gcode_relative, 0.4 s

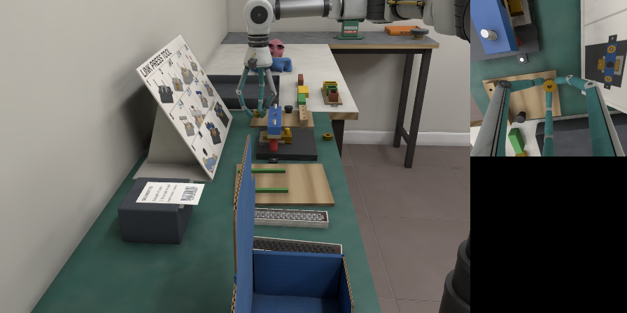R 530 -477 39, 0 0 -100, 81 -59 0, 23, tips 0 -16 199, 16 10 199, -16 10 199. Base. Camera 410 744 480, 14 -89 -43, -99 -15 -2

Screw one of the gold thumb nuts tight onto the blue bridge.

G91 G1 X-24.7 Y40.5 Z47.9 A-0.1 B0.1 C15.9 S8.8
